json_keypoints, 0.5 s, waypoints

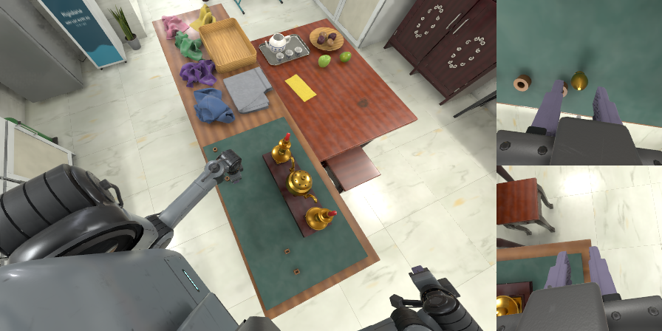R 509 -403 316, 54 -17 -82, -29 -96 0, 26. L 351 296 86, 0 0 -100, -35 -94 0, 40. Base. Camera 199 40 978, 25 26 -93, 72 -70 0
{"right": {"points": [443.8, -383.1, 415.2, 515.7, -380.8, 316.4, 502.1, -425.0, 316.3]}, "left": {"points": [351.3, 296.2, 205.7, 340.8, 267.9, 85.7, 361.8, 324.3, 85.7]}, "base": [0.0, 0.0, 0.000]}

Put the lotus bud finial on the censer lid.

{"left": {"points": [350.7, 294.4, 169.6, 347.7, 285.7, 49.6, 354.9, 304.6, 49.7]}, "base": [0.0, -0.1, 0.000]}
